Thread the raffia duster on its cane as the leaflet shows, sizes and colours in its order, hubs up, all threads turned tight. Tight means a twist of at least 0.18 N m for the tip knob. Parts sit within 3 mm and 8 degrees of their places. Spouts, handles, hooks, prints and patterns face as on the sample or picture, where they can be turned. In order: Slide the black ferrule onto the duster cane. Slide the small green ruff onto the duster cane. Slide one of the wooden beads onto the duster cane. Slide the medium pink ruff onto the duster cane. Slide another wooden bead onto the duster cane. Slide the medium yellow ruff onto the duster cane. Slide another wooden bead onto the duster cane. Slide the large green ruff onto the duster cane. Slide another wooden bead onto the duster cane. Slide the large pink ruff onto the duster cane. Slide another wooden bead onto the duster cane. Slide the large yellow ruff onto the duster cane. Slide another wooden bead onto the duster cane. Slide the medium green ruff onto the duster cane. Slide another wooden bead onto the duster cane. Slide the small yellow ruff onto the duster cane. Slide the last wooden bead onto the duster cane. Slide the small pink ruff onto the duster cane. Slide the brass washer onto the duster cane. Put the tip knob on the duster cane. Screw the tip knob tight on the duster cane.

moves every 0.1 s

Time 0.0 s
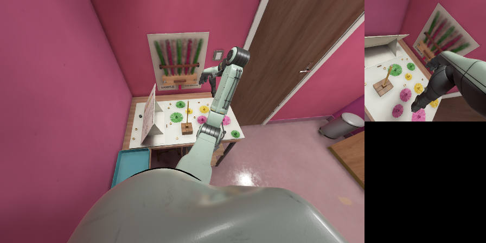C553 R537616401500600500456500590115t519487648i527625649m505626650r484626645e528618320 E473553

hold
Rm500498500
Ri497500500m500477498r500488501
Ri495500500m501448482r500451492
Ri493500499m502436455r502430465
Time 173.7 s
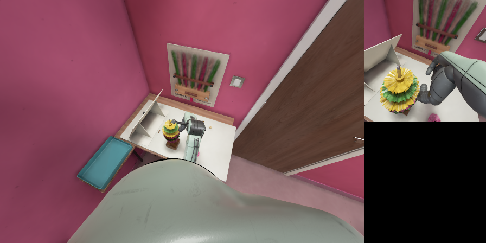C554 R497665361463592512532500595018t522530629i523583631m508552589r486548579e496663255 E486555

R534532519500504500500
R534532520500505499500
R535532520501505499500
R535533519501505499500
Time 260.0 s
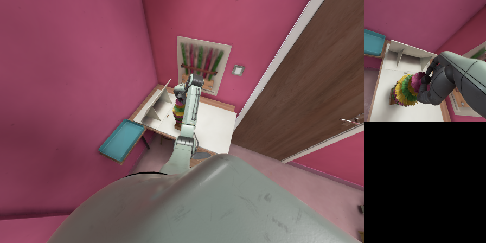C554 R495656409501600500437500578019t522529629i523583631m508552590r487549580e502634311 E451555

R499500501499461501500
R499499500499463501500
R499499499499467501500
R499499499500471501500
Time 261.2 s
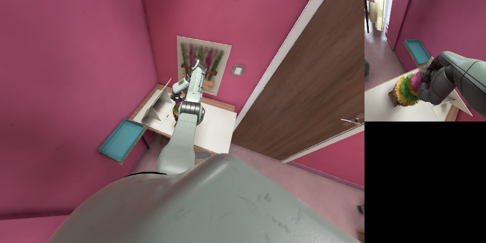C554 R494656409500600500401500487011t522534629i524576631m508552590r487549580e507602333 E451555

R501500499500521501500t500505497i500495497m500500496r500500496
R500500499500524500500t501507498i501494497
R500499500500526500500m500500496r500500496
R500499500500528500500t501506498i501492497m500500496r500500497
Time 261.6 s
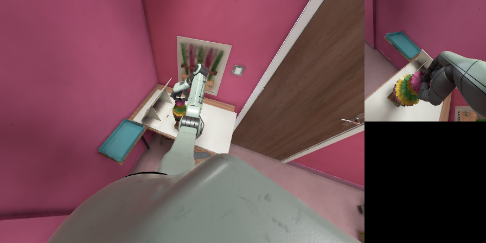C554 R495656409500600500402500521010t522535628i524575630m508552586r487549576e507618324 E451555

R501500499500532500500m500500496r500500497
R501500499500536500500m500500496r500500497
R501500499500538500500m500500496r500501497
R500500499500539500500
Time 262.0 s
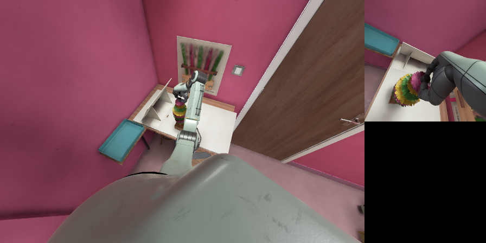C554 R495656409500600500425500567009t523535628i524575630m508552581r487549572e503632313 E451555

R500500499500540500500m500500497r500501497
R500500499500540499500
R500500499500540499500i501492497m500501498r500501498
R500500499500540499500
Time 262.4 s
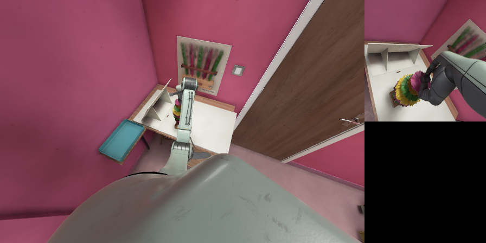C554 R496656408499600500485500599009t523535628i524575630m508553577r487550569e496641305 E451555

R500500499500540499500m500502498r500502499
R500500499499540499500
R499500499499540499500
R499500499499541499500
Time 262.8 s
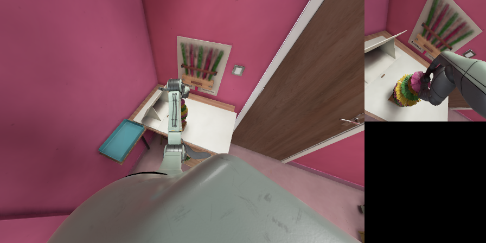C554 R496656408499600501545500589010t523535629i524575630m508554575r487552568e487642304 E451555

R499500499499541499500
R498500499499541499500
R498501499498541499500
R498500499498541499500
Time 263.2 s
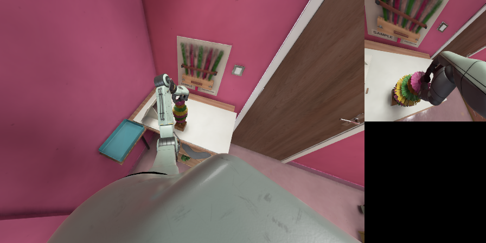C554 R496657407499600501589500545010t523535629i524575630m508554575r487552568e480635311 E451555

R498500499498538499500
R498500500499532500500
R499500500499522500500
R500500499499510500500
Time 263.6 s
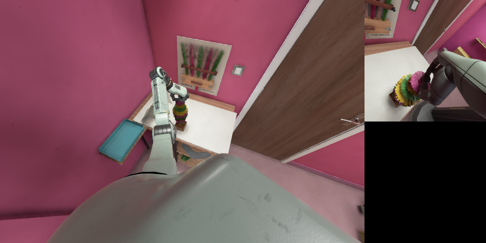C554 R495657407501600501600500499010t523535629i524575630m508554575r487552568e476624321 E451555

hold
hold
hold
Rt500505498i501493498
Rt500502499i501497499
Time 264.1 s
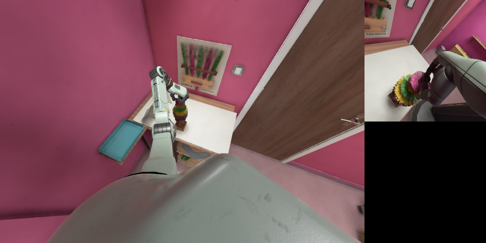C554 R495656407500600500600500497010t523535629i524575631m508554575r487552568e476623322 E451555

R499500500t500499500i500501500
hold
Rt500499500
Rt500499500i500501500
Rt500497500i499502500
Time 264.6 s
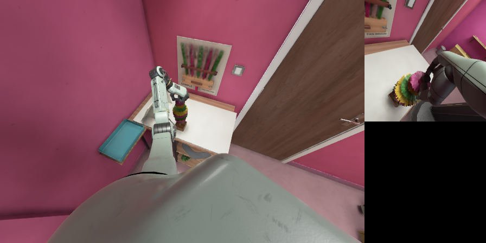C554 R495657407500600500600500497013t523533629i524577631m508554575r487552568e476623322 E451555

Rt500493501i499507500m500499503r500499502
Rt500495500m500499507r500497507
Rt500498500r500497508
Rt500501500i500501500m500500507r500498508
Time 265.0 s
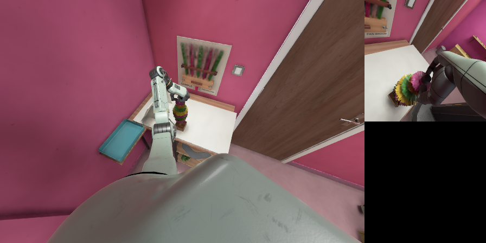C554 R495657407500600500600500497021t522528629i523583631m508553582r487549575e476623322 E451555

R500499500500491500500t500502500m500500507r500499505
R501499500500480500500m500499506r500500503
R501500500500471500500m500499504r500500502
R501500500500464500500
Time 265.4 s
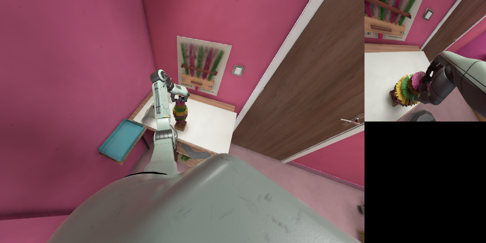C554 R495656407500600500595500531019t522530629i523583631m508552589r487548579e477630316 E451555

R501500500500460500500
R502500501500459500500
R501500501501458500500
R501500501501459501500
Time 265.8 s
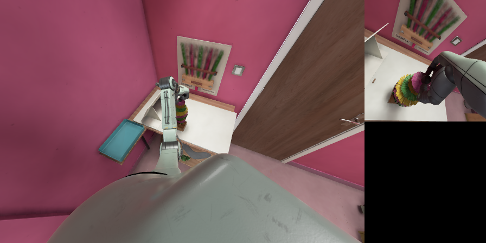C554 R496656408501600500558500582019t522530629i523583631m508552589r487548580e484640306 E451555

R500500501500460501500
R500500501500460501500
R500501501500460501500
R500501502500460501500
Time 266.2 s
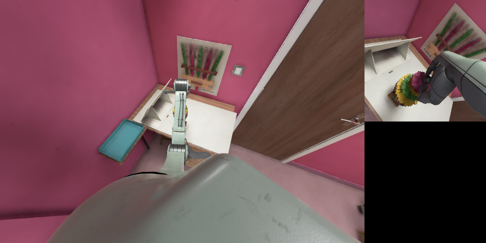C554 R496657408501600500500500600019t522530629i523583631m508552589r487548580e492642304 E451555

R500500502500460501500
R500500501500460501500
R500499501500460502500
R499499501499460502500
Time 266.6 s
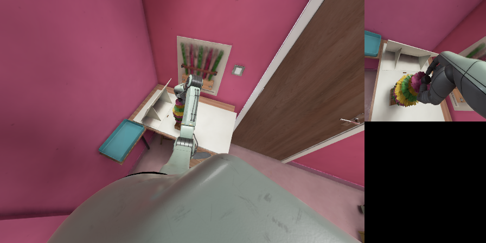C554 R495657409501600501442500581019t522530629i523583631m508552589r487548580e500637309 E451555

R499500501499460501500
R499500500499461501500
R499499500499464501500
R499499500500467501500
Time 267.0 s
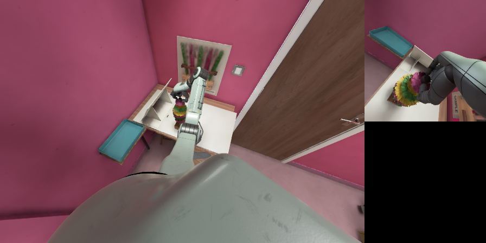C554 R495657409500600500407500536019t522530629i523583631m508552589r487548580e506623320 E451555

R499499499500471500500
R499499499500473500500i500499500
R499499500500476500500t500504500i501495500
R499499500500479500500
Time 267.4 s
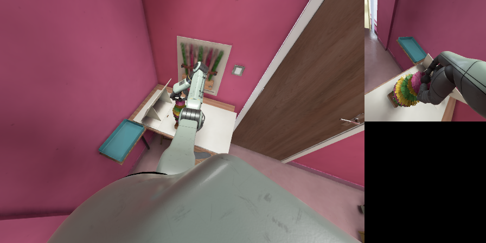C554 R495657409500600500400500497015t523532629i523580631m508552589r487548580e507608330 E451555

R499499500500483500500t500504500i501495500
R499499500500491500500i500495500
R500500500500500499500
R501500499500510499500t500498499i500499499
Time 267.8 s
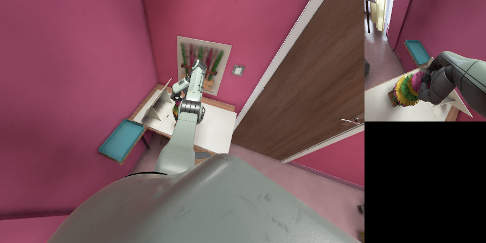C554 R494656409500600500401500486011t523534629i523576631m508552589r487548580e507600334 E451555

R501500499500517500500t500501498i500498498m500500499r500500499
R501500499500521500500t501505497i501495497m500500496r500500496
R500500500500524500500t501507498i501494498
R500500500500526500500m500500496r500500496
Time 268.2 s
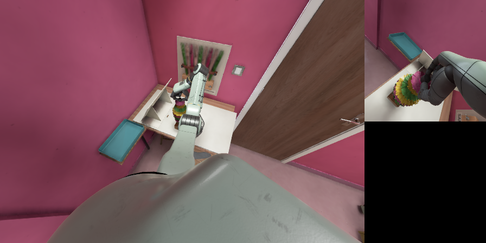C554 R495657409500600500401500517010t523535628i524575630m508552586r487548576e507614326 E451555

R501499499500529500500t500507498i501493498m500500496r500500497
R501500499500533500500m500500496r500500497
R500500500500536500500m500500496r500500497
R500500499500538500500t501507497m500500496r500501497
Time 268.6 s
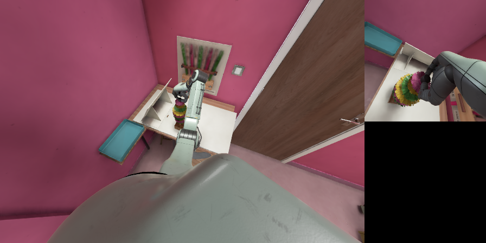C554 R495656409500600500427500568009t522535629i524575630m508552581r487549572e504629316 E451555

R500500499500539500500
R501500499500540500500m500500497r500501497
R501500499500540499500
R500500499500540499500m500501498r500501498
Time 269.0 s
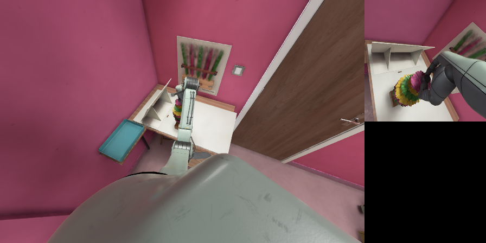C554 R496656408499600500479500598009t522535629i524575630m508552577r487550569e498640306 E451555

R499500499500540499500
R499500499500540499500m500501499r500502499
R500501499499540499500
R500501499499540499500
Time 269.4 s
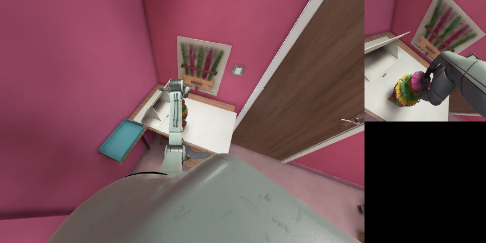C554 R496657408499600501540500592010t522535629i524575630m508554576r487552568e489643303 E451555

R499500499499540499500
R498500499499541499500
R498501499499542499500
R498501499498542499500
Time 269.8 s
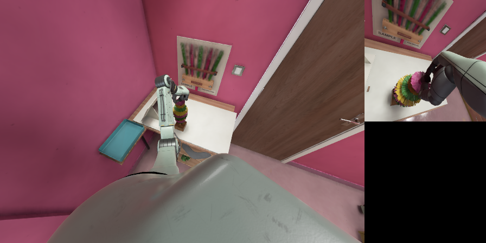C554 R496657407499600502586500550010t522535629i524575630m508554576r487552568e481638309 E451555

R498500499498541500500
R498500500498537500500
R499500500498531499500
R499500499499521499500
